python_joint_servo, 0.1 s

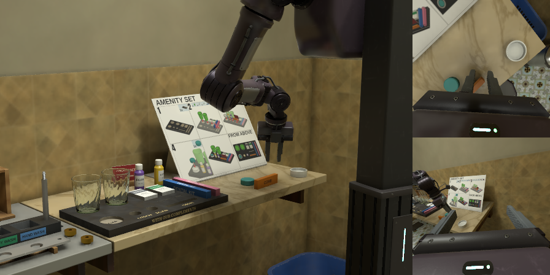R joints -27 81 -45 82 65 52 -95, 358 -407 1039, 70 71 -7, 71 -70 -3, 110. L joints 20 19 -57 92 -46 -64 -106, 411 -15 879, 27 -14 -95, -48 -88 -1, 25. Torso joints 900. Base. Camera -1122 1030 1290, 87 -45 -18, -46 -89 0
right.servo_j([-0.477, 1.405, -0.783, 1.433, 1.136, 0.903, -1.654])
right.gripper.move(0.110)
left.servo_j([0.357, 0.332, -0.988, 1.600, -0.797, -1.115, -1.845])
left.gripper.move(0.025)
torso.move(0.900)
base.move(0.000, 0.000, 0.000)

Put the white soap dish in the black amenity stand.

right.servo_j([-0.475, 1.401, -0.783, 1.430, 1.133, 0.906, -1.656])
left.servo_j([0.429, 0.214, -1.057, 1.464, -0.764, -1.068, -1.953])
torso.move(0.901)
